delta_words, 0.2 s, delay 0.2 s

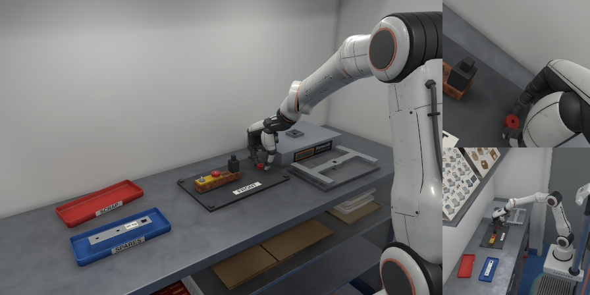R 121 496 992, -2 100 2, -57 -3 82, 11, tips 21 43 176, 22 87 178, 9 63 90, -14 61 81, -31 59 73. Base. Camera 531, -1 40 92, 100 3 0

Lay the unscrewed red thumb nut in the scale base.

R down 1 tipaway 0 open 4t500497500i500504500m500500500r500500500l500501500 B500500500
